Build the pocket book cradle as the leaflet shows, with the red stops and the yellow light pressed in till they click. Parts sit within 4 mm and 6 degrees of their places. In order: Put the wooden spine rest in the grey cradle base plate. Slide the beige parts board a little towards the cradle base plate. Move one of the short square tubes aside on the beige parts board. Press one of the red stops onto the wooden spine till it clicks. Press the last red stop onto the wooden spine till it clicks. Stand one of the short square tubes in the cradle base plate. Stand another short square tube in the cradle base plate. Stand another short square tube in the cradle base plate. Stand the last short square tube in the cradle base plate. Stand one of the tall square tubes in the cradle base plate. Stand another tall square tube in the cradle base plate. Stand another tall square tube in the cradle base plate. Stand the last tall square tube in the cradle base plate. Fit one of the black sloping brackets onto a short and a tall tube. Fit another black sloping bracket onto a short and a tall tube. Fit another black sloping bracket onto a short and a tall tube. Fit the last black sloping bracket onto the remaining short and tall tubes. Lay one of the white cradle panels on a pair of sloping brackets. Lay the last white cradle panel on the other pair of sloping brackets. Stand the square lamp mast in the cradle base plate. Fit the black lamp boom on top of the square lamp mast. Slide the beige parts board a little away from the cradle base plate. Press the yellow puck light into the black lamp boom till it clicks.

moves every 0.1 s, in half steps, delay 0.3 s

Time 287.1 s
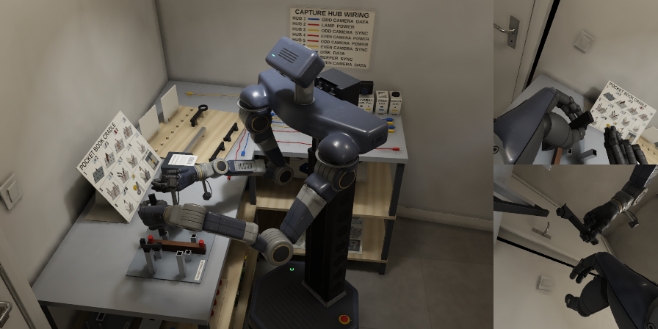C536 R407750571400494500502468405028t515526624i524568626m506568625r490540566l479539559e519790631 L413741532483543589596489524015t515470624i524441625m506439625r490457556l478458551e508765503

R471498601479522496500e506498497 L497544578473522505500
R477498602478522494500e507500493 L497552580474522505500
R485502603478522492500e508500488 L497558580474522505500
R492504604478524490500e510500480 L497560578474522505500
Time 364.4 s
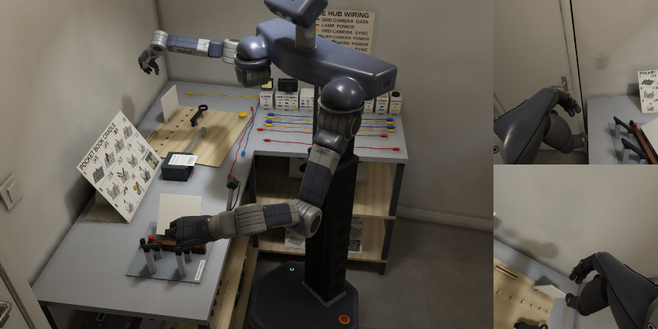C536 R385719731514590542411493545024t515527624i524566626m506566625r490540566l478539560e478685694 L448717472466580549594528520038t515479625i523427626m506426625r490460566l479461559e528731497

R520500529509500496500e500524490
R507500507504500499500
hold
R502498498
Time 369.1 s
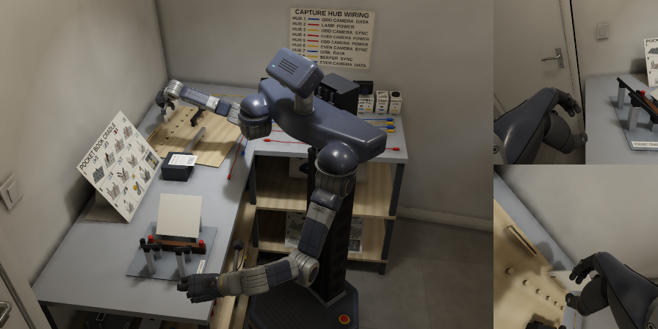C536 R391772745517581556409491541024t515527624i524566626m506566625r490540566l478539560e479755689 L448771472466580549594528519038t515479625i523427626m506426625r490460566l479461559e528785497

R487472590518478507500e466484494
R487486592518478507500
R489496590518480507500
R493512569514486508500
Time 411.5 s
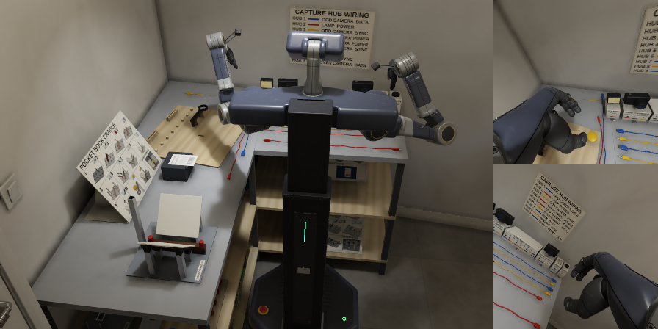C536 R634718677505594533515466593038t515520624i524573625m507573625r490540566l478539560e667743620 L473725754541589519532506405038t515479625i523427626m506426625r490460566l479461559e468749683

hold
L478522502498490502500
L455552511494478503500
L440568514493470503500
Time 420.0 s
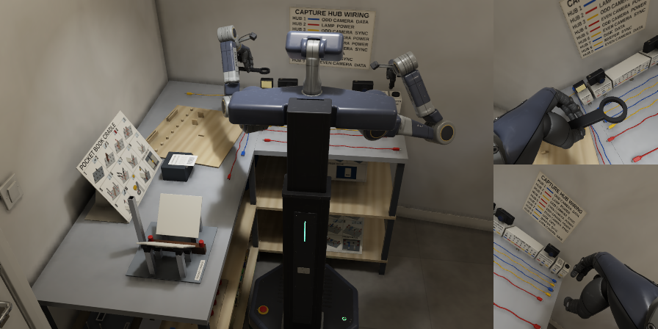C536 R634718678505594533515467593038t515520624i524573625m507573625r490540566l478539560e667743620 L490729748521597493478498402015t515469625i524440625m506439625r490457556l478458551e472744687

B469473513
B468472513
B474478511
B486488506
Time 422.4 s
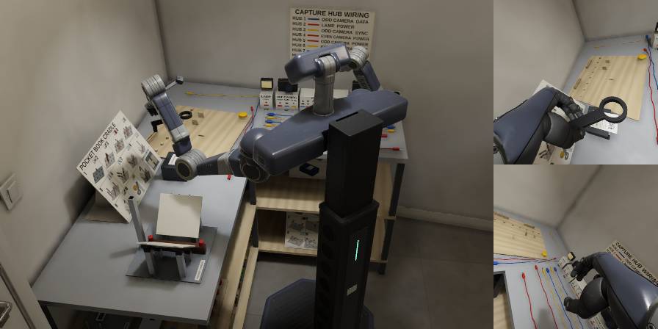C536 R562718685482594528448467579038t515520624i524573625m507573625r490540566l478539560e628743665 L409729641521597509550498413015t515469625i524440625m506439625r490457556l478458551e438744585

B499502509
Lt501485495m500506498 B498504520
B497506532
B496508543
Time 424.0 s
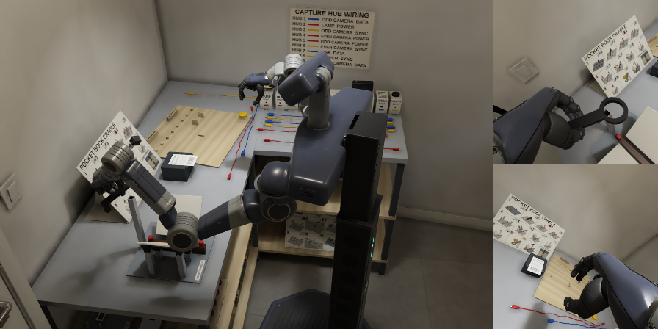C536 R491718654470594514414467539038t515520624i524573625m507573625r490540566l478539560e556743672 L386729534512597519589498454015t514469624i524440625m506438625r490457556l478458551e441744501

B497506534
L501498504498500500500 B498504522
B500502510
B506505505
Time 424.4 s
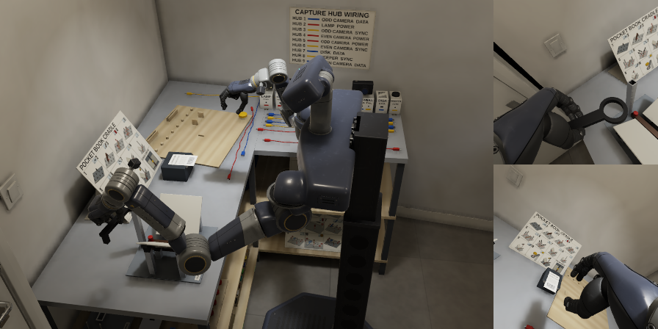C536 R474718638468594508409467524038t515520624i524573625m507573625r490540566l478539560e535743666 L391729501509597521595498469015t514470624i523440626m506439625r490457556l478458551e450744478

B517513507
L497502496 B527521512
B531525515
B527522513
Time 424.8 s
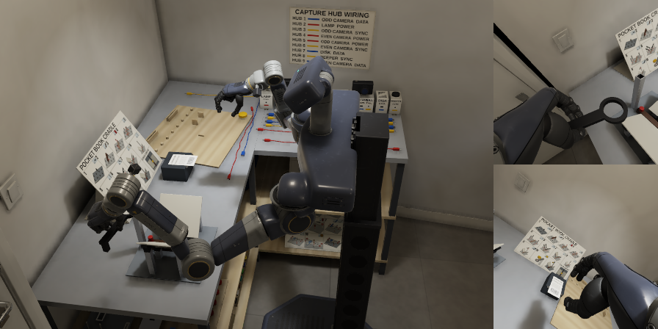C536 R469718633467594506408466519038t515520624i524573625m507573625r490540566l478539560e529743663 L392728493507598520596498474015t514470624i523440626m506439625r490457556l478458551e452744472

B516513507
hold
hold
hold
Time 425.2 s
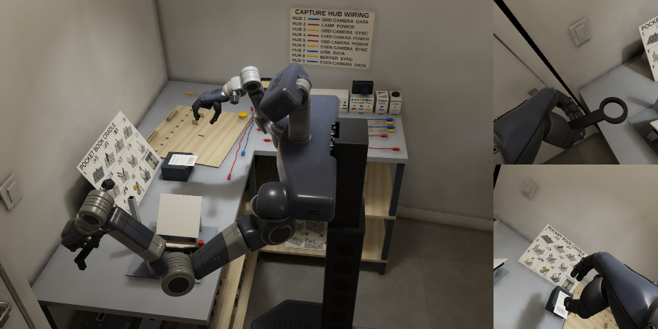C536 R450719622468594506407467516038t515520624i524573625m507573625r490540566l478539560e510743656 L378730479508597521597497477015t514470624i523440626m506439625r490457556l478458551e441744462

hold
hold
hold
hold
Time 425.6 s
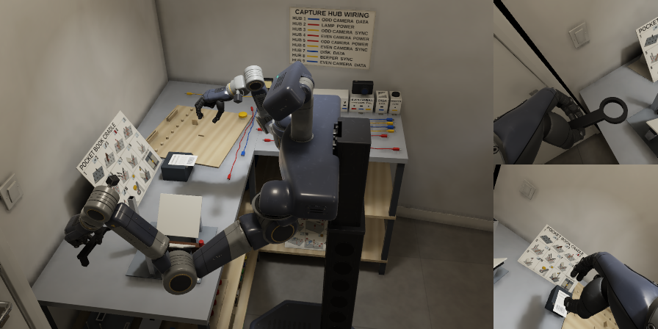C536 R452718623466594505407466516038t515520624i524573625m507573625r490540566l478539560e509743655 L381728480506598520597498477015t514470624i523440626m506439625r490457556l478458551e440744461

hold
hold
L505494503500502500500
L520480517500512500500
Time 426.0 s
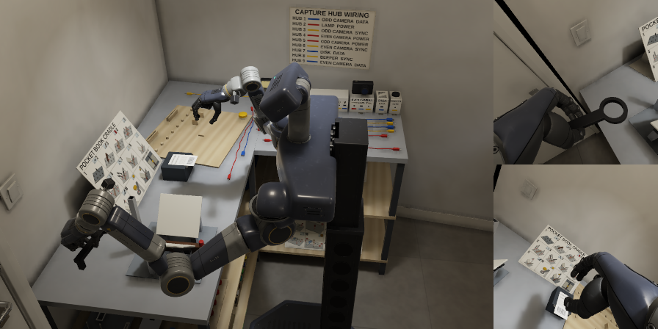C536 R450718621467594505407467516038t515520624i524573625m507573625r490540566l478539560e509743655 L379729479507598521597498477015t514470624i523440626m506439625r490457556l478458551e440744461

L539458531500524500500e498472480
L553442543500530500500e505454450
L560436547502534500500e509444441
L563434551502536500500e505434454
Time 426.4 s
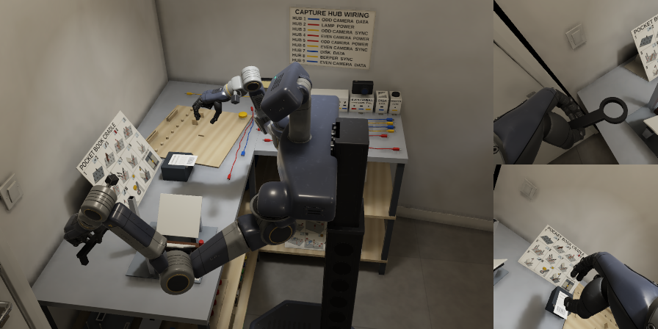C536 R450718622467594505407467516038t515520624i524573625m507573625r490540566l478539560e509743655 L382726482508598520596498471015t514470624i523440626m506439625r490457556l478458551e440743461

L561436551502536498500e504436469
L557442552502536498500e501440484
L553448553504538497500e497446496
L548458556504538497500e498454498
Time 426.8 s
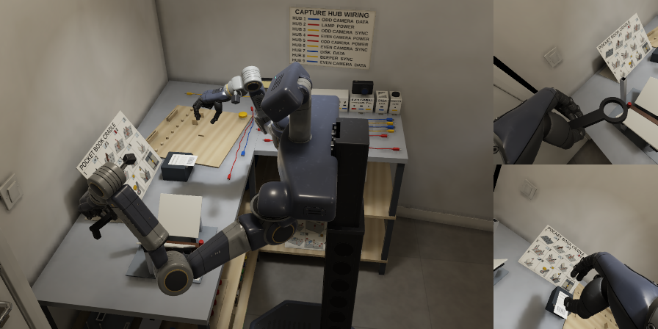C536 R451718622467594505407467516038t515520624i524573625m507573625r490540566l478539560e509743655 L395713492513598517585498448015t515470624i523440626m506439625r490457556l478458551e441731451

L542470557502536500500e500456500
L532484559502536500500e499464504
L524498561502536500500e498476509
L515512564502536500500e494478513
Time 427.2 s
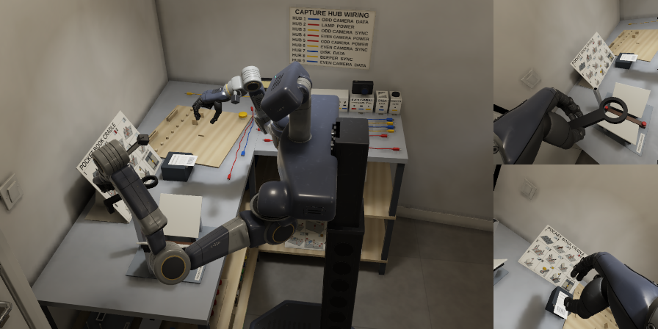C536 R450718622467594505407467516038t515520624i524573625m507573625r490540566l478539560e509743655 L404704502518597514570497429015t515470624i523440626m506439625r490457556l478458551e441719449

L509522566502536498500e495484515
L500536565502536498500e489496527
L493548567502536500500e482514542
L487560570502536500500e476524556
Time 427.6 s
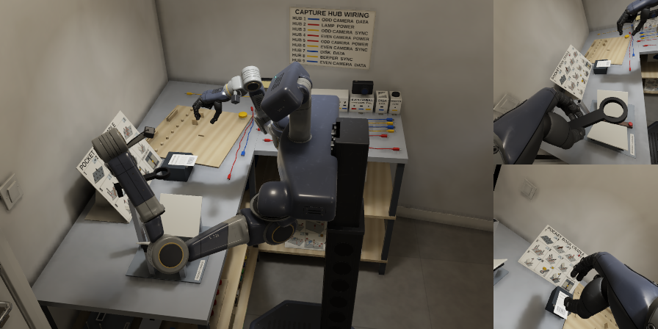C536 R450718622467594505407467516038t515520624i524573625m507573625r490540566l478539560e509743655 L410703517522597508545497411015t515470624i523440626m506439625r490457556l478458551e440712450

L483566571502536500500
L481570571502534500500
L481572569502534500500
L484568564502534502500
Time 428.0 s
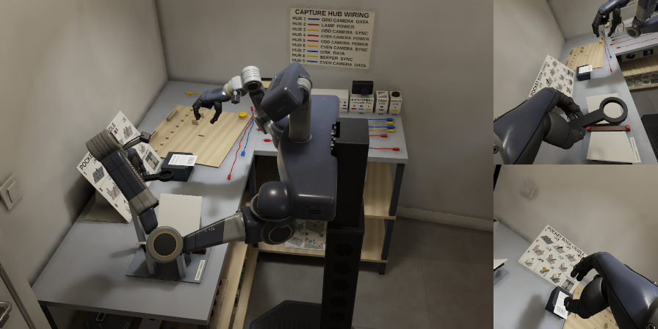C536 R450718622467594505407467516038t515520624i524573625m507573625r490540566l478539560e509743655 L408715532525597502519497402015t515470624i523440626m506439625r490457556l478458551e437714459

L486564556500528502500
L492560534500516502500
L498550513500508500500
L502528500
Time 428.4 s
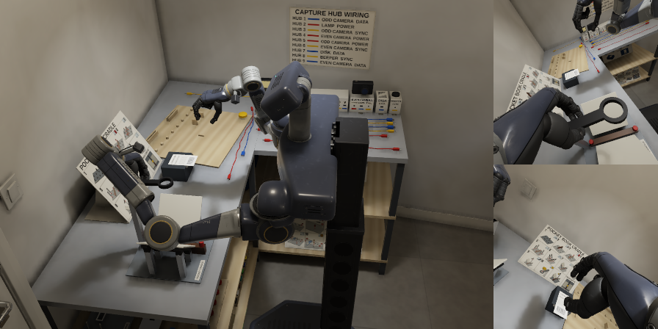C536 R450718622467594505407467516038t515520624i524573625m507573625r490540566l478539560e509743655 L404730547525597497493499400015t514470624i523440626m506439625r490457556l478458551e433719474

hold
hold
L502498498
hold
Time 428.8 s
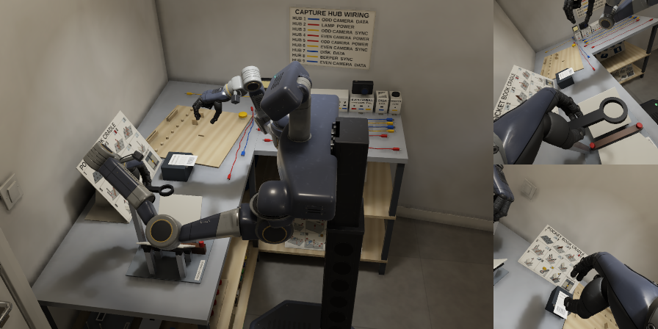C536 R450718622467594505407467516038t515520624i524573625m507573625r490540566l478539560e509743655 L403739550525597495487498401015t515470624i523440626m506439625r490457556l478458551e433723480

L501500496502498502500
L501498496503498504500
L501498494
L501498496501498504500e500494490
L501498496
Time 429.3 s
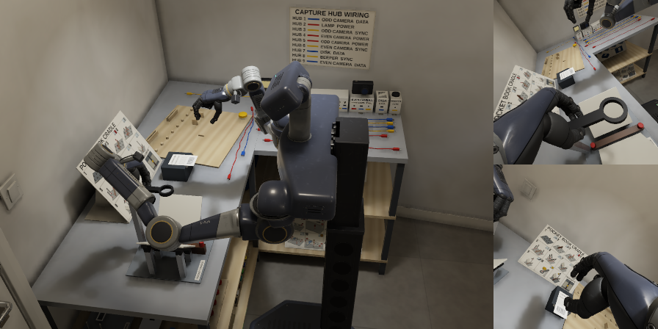C536 R450718622467594505407467516038t515520624i524573625m507573625r490540566l478539560e509743655 L403740550524597496488499401015t515470624i523440626m506439625r490457556l478458551e433724479

L501498494
L501500494502498502500
L501500496503498504500
hold
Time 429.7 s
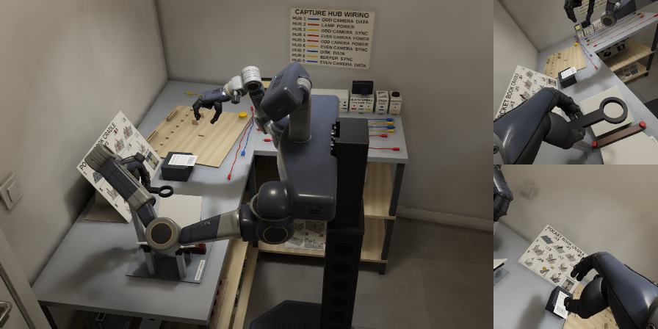C536 R450718622467594505407467516038t515520624i524573625m507573625r490540566l478539560e509743655 L402739550522598497489499401015t515470624i523440626m506439625r490457556l478458551e433724477

hold
L502504498
L502508498
L502508498
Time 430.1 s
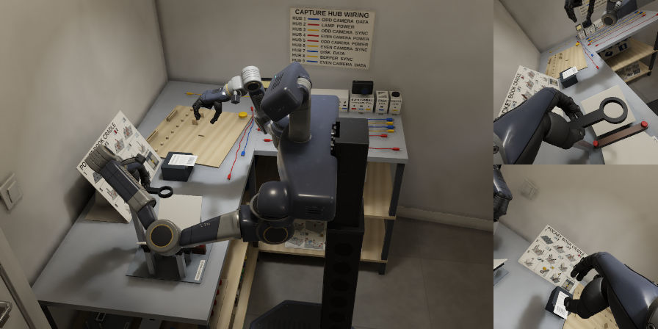C536 R450718622467594505407467516038t515520624i524573625m507573625r490540566l478539560e509743655 L402740549520598498490500401015t515470624i523440626m506439625r490457556l478458551e433724476

L501508496
L504510497
L504510497
L502510498
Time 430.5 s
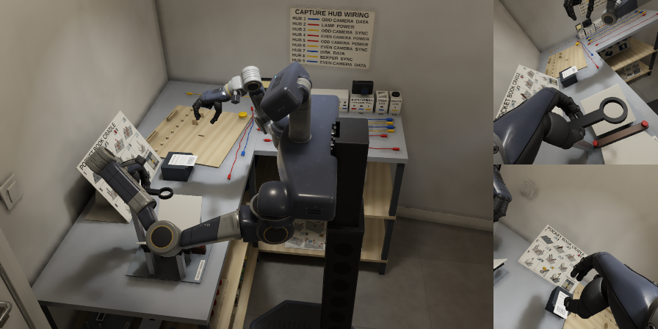C536 R450718622467594505407467516038t515520624i524573625m507573625r490540566l478539560e509743655 L402741549521598498490500401015t515470624i523440626m506439625r490457556l478458551e433725476

L502510498
L502508498
L502508498
L502510498
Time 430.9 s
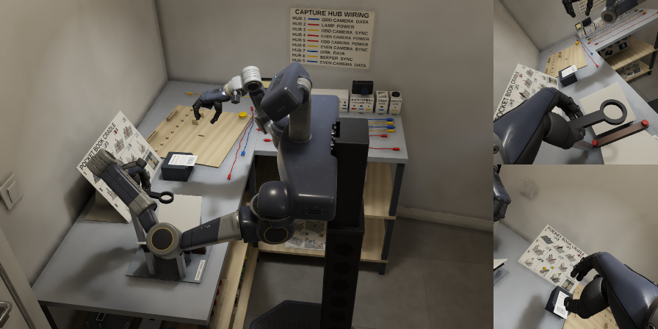C536 R450718622467594505407467516038t515520624i524573625m507573625r490540566l478539560e509743655 L402744549520598498490500401015t515470624i523440626m506439625r490457556l478458551e434727475

L502510498
L502510498
L502510498
L502510498
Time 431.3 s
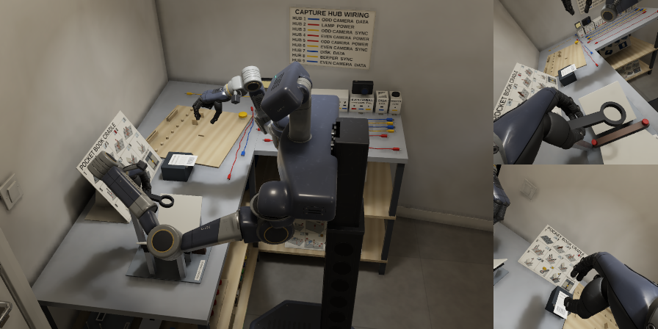C536 R450718622467594505407467516038t515520624i524573625m507573625r490540566l478539560e509743655 L402746549520598498490500401015t515470625i523440626m506439625r490457556l478458551e434728475

L502508498
L502506498
hold
hold
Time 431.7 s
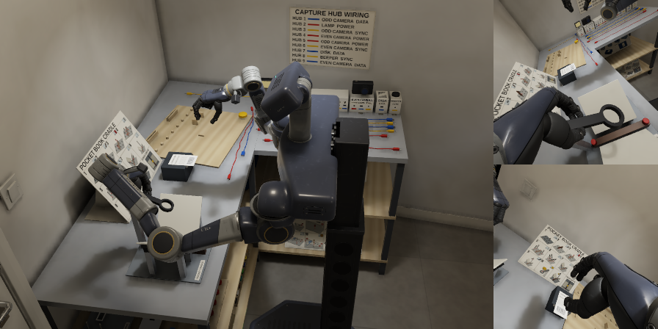C536 R450718622467594505407467516038t515520624i524573625m507573625r490540566l478539560e509743655 L402748549520598498490500401015t515470625i523440626m506439625r490457556l478458551e434730474

L502500498
hold
L502500498
hold
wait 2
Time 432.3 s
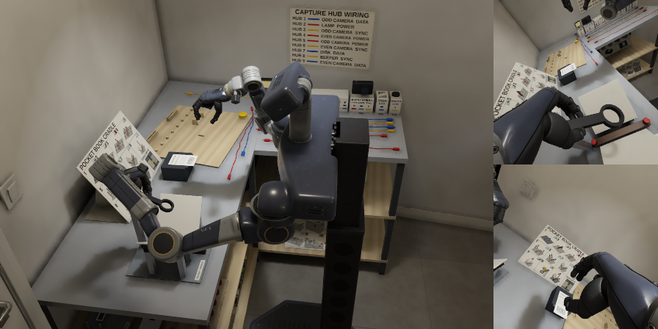C536 R450718622467594505407467516038t515520624i524573625m507573625r490540566l478539560e509743655 L402748549520598498490500401015t515470625i523440626m506439625r490457556l478458551e434730474

L502494498
L502488498
L502490498
hold
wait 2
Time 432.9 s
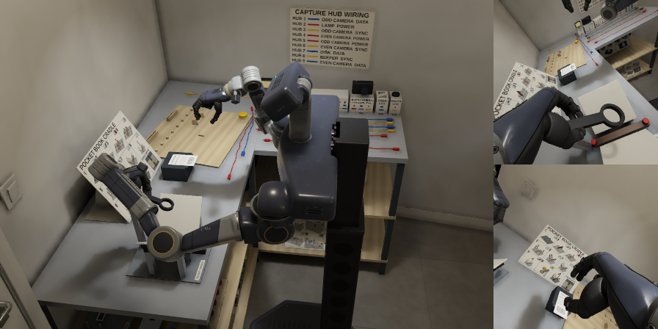C536 R450718622467594505407467516038t515520624i524573625m507573625r490540566l478539560e509743655 L402747549520598498490500401015t515470625i523440626m506439625r490457556l478458551e434729475

Lt501485496m500505498
L501498496
hold
hold
hold
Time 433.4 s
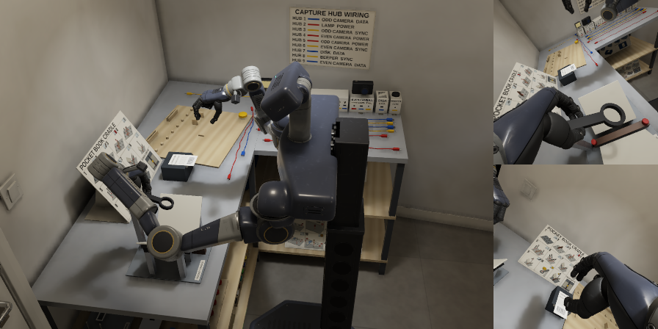C536 R450718622467594505407467516038t515520624i524573625m507573625r490540566l478539560e509743655 L402746549520598498490500401015t515470625i523440626m506439625r490457556l478458551e434729475

L502496498499500494500
L500494498498502490500
L500492500500502488500
L498492500500502488500
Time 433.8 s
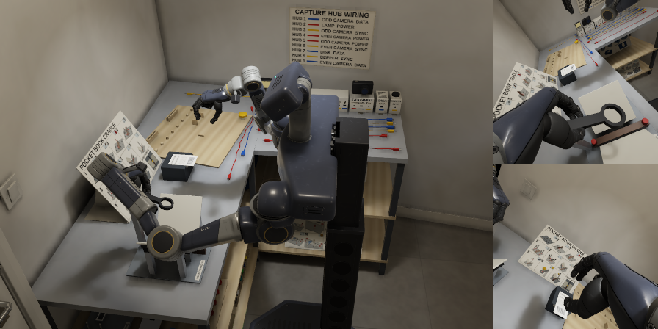C536 R450718622467594505407467516038t515520624i524573625m507573625r490540566l478539560e509743655 L402746549521598498490500401015t514470625i523440626m506439625r490457556l478458551e434729475

L498490498498502488500
L500490498498500488500
L502492498498500488500
L500492498498502488500
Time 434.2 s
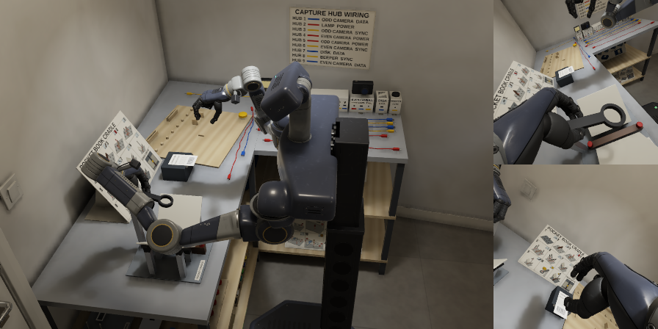C536 R450718622467594505407467516038t515520624i524573625m507573625r490540566l478539560e509743655 L401745549530595496489500401015t514470625i523440626m506439625r490457556l478458551e433727479

L500492498498502488500
L500492498498500488500
L498490500500500488500
L500490498500502488500
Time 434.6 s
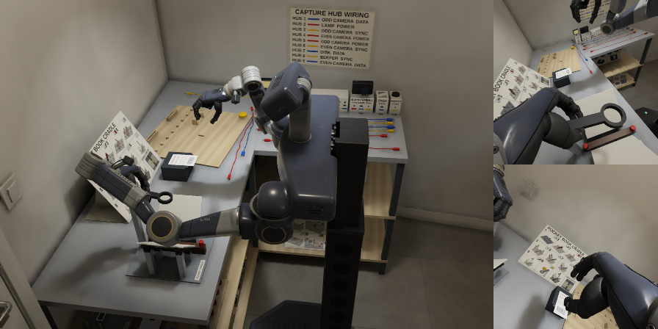C536 R450718622467594505407467516038t515520624i524573625m507573625r490540566l478539560e509743655 L401743549538592494488499401015t514470625i523441626m506439625r490457556l478458551e433723483

L500492498498502490500
L500492498498502490500
L500490498498500490500
L504492497498500490500
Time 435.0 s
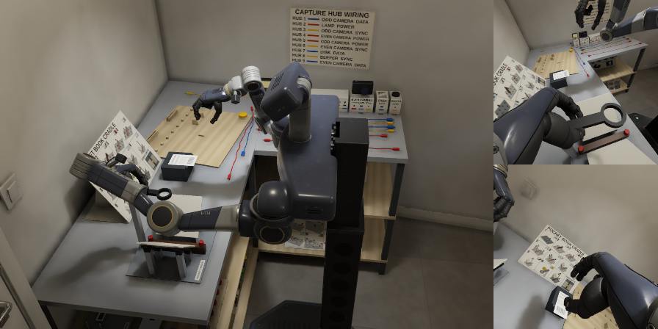C536 R450718622467594505407467516038t515520624i524573625m507573625r490540566l478539560e509743655 L400741549547588493487499401015t514470625i523441626m506439625r490457556l478458551e433719489

L506496497498502492500
L506498497
L506498497500500500500
hold
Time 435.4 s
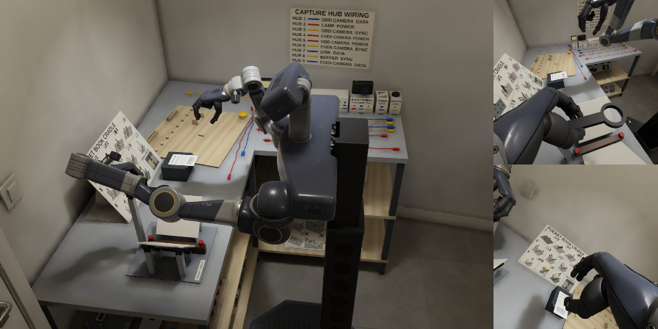C536 R450718622467594505407467516038t515520624i524573625m507573625r490540566l478539560e509743655 L400739550553584492486499401015t514470625i523441626m506439625r490457556l478458551e434713497

hold
hold
L506500497500500502500
hold
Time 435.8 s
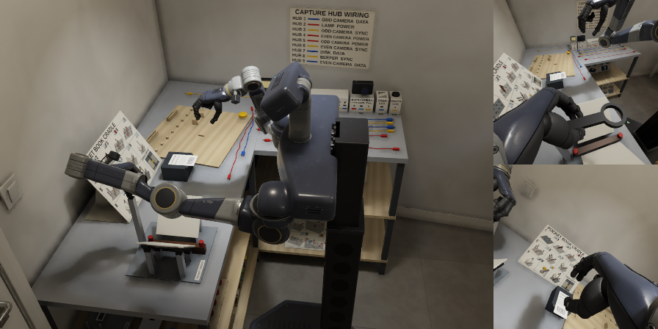C536 R450718622467594505407467516038t515520624i524573625m507573625r490540566l478539560e509743655 L400739550554584491486499401015t514470625i523441626m506439625r490457556l478458551e435712499

L506500497500498502500
L507500497498498502500
L507500497499498504500
L507500497t503485496
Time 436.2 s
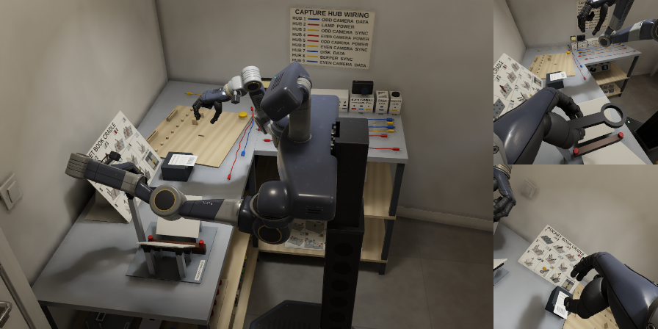C536 R450718622467594505407467516038t515520624i524573625m507573625r490540566l478539560e509743655 L400739550553584492486499401015t514470625i523441626m506439625r490457556l478458551e435713498

L507500497500498502500e498518492
L507498497500498502500
L506500497501498504500
L506500497
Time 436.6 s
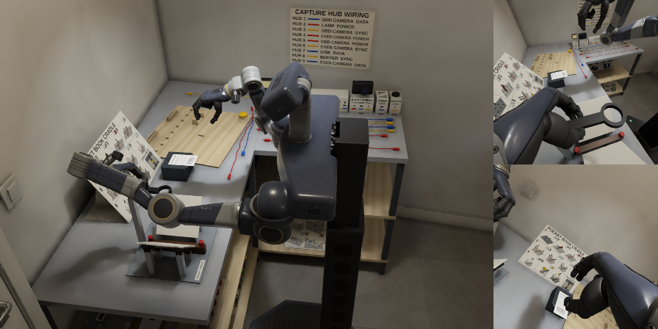C536 R450718622467594505407467516038t515520624i524573625m507573625r490540566l478539560e509743655 L401740550551585492488498401015t514470625i523441626m506439625r490457556l478458551e434716494

L506500497498498502500
L506500497498498502500
L506504497
L504506497
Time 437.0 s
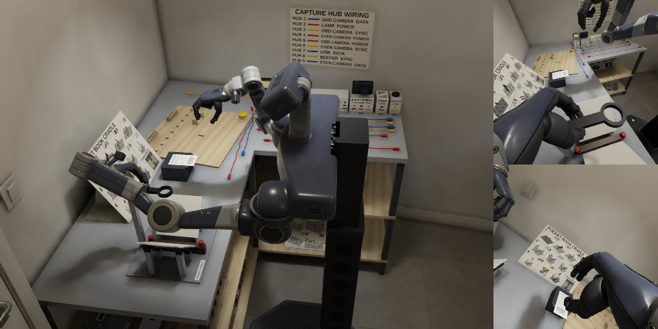C536 R450718622467594505407467516038t515520624i524573625m507573625r490540566l478539560e509743655 L401740549550586492489498401015t515470625i523441626m506439625r490457556l478458551e433719492

L504508497
L504510497
L504510497
L504508497
